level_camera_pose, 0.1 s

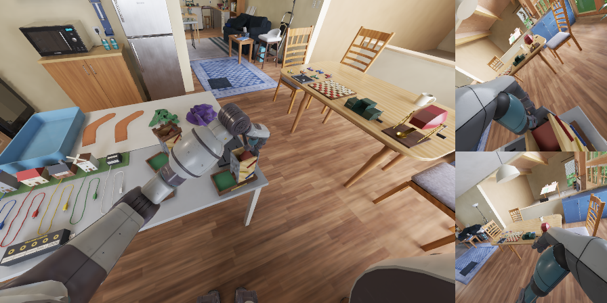R 570 124 255, -37 61 70, 90 5 43, 119, tips 21 -14 152, 30 130 154, 6 130 155. L 127 517 489, -2 98 19, -89 7 -46, 1, tips 21 -46 153, 31 -66 155, 6 -68 154. Base. Head -4 48. Camera 731, 0 75 67, 100 0 0
R642531314463561570590505543119t500500500i500500500m500500500 L532629372498598519411507454001t500500500i500500500m500500500 B500500500 E500500

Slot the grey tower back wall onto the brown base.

L531630372498598519412507453000t502481493i499513495m500505497
